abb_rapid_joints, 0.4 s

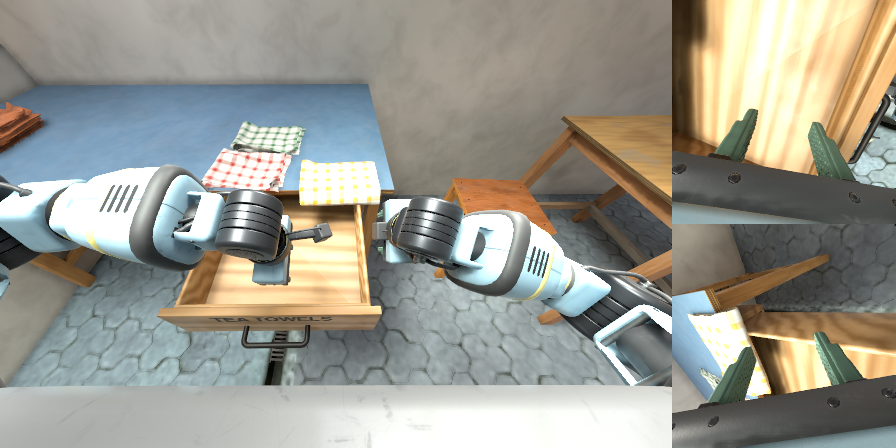R joints 82 32 -63 126 -149 98 161, 505 -107 843, 57 8 -82, -82 0 -58, 67. L joints 114 34 -94 127 65 -89 4, 434 104 834, 28 0 -96, -96 0 -28, 58. Torso joints 357. Base. Head 0 52. Camera 207 0 1251, 62 0 -78, 0 -100 0
T_ROB_R: MoveAbsJ [82.1,32.3,-62.7,125.7,-148.8,97.7,160.8], vmax, fine, tool0;
T_ROB_R: g_MoveTo 66.6;
T_ROB_L: MoveAbsJ [113.9,33.6,-93.6,126.8,64.6,-88.8,3.8], vmax, fine, tool0;
T_ROB_L: g_MoveTo 57.6;
Set_torso [356.9];
Set_base [0.0,0.0,0.0];
Set_head [-0.1,51.7];

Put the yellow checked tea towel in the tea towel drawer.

T_ROB_R: MoveAbsJ [81.9,32.2,-64.4,120.1,-157.4,89.3,159.1], vmax, fine, tool0;
T_ROB_R: g_MoveTo 75.6;
T_ROB_L: MoveAbsJ [113.8,32.0,-97.2,123.2,47.4,-85.6,4.3], vmax, fine, tool0;
T_ROB_L: g_MoveTo 70.6;
Set_head [-0.2,51.6];
